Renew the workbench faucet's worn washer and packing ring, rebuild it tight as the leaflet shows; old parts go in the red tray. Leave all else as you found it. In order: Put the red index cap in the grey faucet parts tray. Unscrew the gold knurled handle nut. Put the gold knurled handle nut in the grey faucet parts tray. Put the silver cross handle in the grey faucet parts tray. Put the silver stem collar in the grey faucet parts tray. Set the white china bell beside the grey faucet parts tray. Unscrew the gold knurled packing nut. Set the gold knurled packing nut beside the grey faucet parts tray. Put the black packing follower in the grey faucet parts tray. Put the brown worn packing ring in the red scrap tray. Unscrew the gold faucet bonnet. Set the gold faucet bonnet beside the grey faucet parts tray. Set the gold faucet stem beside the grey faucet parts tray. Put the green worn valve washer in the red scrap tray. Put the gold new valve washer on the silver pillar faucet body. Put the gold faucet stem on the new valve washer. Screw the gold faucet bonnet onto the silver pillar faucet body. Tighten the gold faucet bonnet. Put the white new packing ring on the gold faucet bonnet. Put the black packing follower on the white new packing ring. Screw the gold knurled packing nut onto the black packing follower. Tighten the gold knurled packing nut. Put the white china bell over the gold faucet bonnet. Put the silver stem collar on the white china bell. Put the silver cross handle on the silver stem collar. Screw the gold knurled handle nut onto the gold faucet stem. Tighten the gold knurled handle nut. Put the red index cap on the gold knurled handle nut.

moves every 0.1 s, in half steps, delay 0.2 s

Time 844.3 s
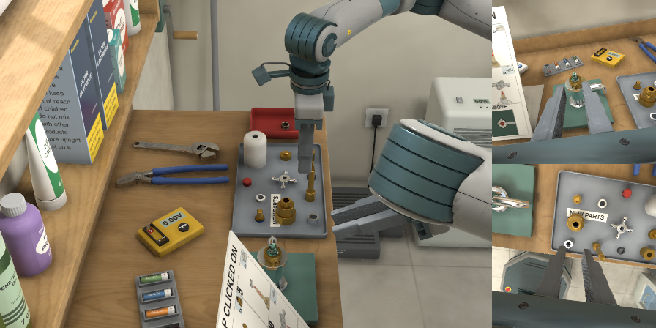C540 R522705489500600500504500600026e585639550 L532700445409542504504500600026e547625389

R451508360
R453512362
R455514366
R461514381
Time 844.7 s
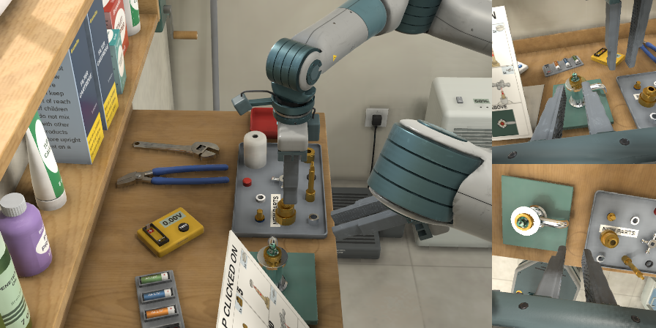C540 R514705467501600500504500600026e574639531 L532700445409542504504500600026e547625389

R470512403
R479508434
R489506465
R495502486
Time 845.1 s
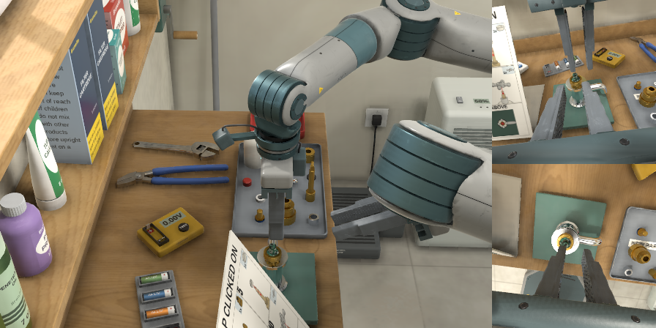C540 R508708449501600500504500600026e567642511 L532700444409542504504500600026e547625389

hold
hold
hold
hold
hold
